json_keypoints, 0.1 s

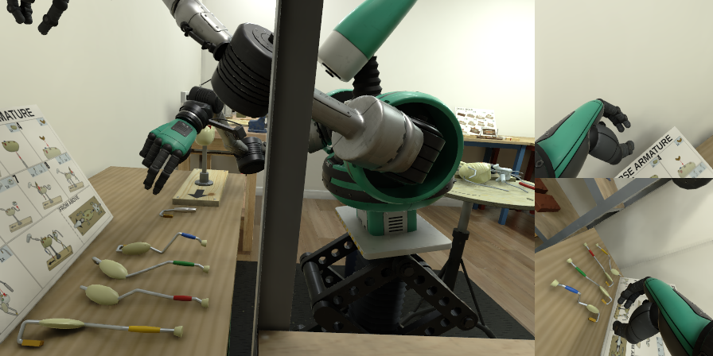R 508 126 987, 46 13 -88, 1 99 14, 29, tips 15 25 125, 24 69 126, 6 69 125, -10 40 66, -21 39 59. L 721 116 1271, 39 -12 -91, -91 12 -40, 22, tips 15 -28 124, 24 -65 126, 7 -65 125, -10 -40 66, -22 -39 59. Base. Camera 326 780 1190, -5 -96 -26, -100 4 7
{"right": {"points": [453.5, 111.0, 1092.7, 508.2, 101.8, 983.5, 508.6, 150.4, 990.6], "thumb": [14.7, 24.8, 124.6], "index": [24.1, 68.8, 125.5], "middle": [6.1, 69.0, 125.2], "ring": [-9.8, 39.9, 66.0], "little": [-21.5, 38.6, 59.3]}, "left": {"points": [674.2, 130.6, 1380.9, 701.9, 118.7, 1262.9, 740.0, 113.5, 1279.8], "thumb": [14.9, -28.4, 124.3], "index": [23.8, -65.3, 125.5], "middle": [6.5, -65.4, 125.3], "ring": [-10.3, -40.1, 66.3], "little": [-21.7, -39.4, 59.5]}, "base": [0.0, 0.0, 0.000]}

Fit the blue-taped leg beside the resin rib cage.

{"right": {"points": [471.5, 129.4, 1077.4, 514.2, 117.1, 963.2, 512.6, 166.6, 968.1], "thumb": [14.6, 24.9, 124.6], "index": [23.9, 68.2, 125.3], "middle": [6.5, 68.5, 125.4], "ring": [-9.9, 40.6, 65.3], "little": [-21.3, 38.6, 59.3]}, "left": {"points": [674.3, 130.6, 1380.7, 701.9, 118.7, 1262.7, 740.1, 113.5, 1279.6], "thumb": [15.3, -28.2, 124.5], "index": [24.1, -65.3, 125.2], "middle": [6.5, -65.6, 125.0], "ring": [-10.3, -40.2, 66.6], "little": [-21.5, -39.5, 59.4]}}
